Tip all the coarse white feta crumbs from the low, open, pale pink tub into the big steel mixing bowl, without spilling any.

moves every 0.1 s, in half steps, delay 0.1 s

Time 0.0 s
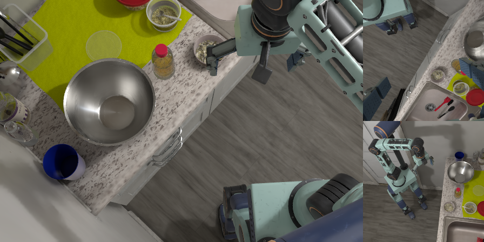C576 R534671322500600499400500495138e589623257

hold
R501508508499502501500
R503520521496508504500
R505538542492516509500
R508556563490524515500
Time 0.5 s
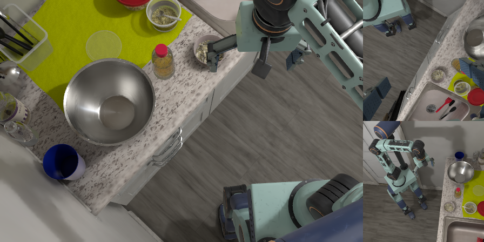C576 R534674325497600497400497499138e588623258

R510570573487528518500
R512572572486530519500
R513570567487530518500
R512570562488530519500
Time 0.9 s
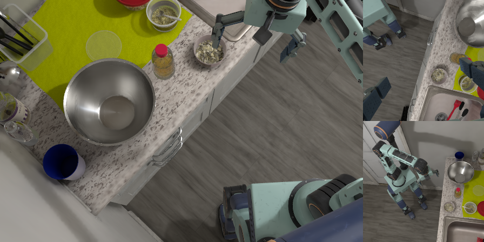C576 R536687338485598489402487518138e584624266

R511570557488530519500
R512568553487530518500
R510566549487530518500
R510566546487532518500
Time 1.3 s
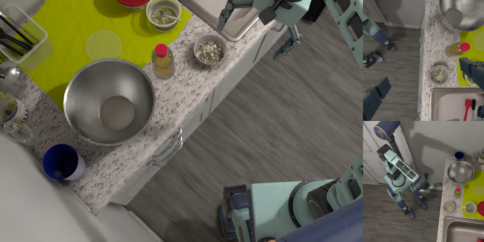C576 R538704353467593484413477544138e581625277

R511564542488532519500
R509564538487532521500
R509560535487530518500
R508560531487530518500
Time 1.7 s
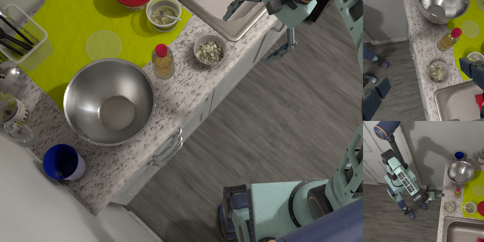C576 R540718362450585484430471566138e580629289

R506560529487530518500
R507560525487530518500
R506558524487530518500
R504556520487532518500
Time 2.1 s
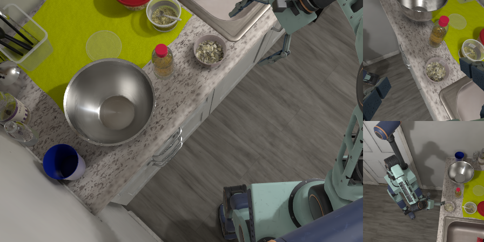C576 R542731368436576488451471582138e581633299

R503554518487532518500
R502554515487530518500
R501554514486530519500
R499552513486530519500
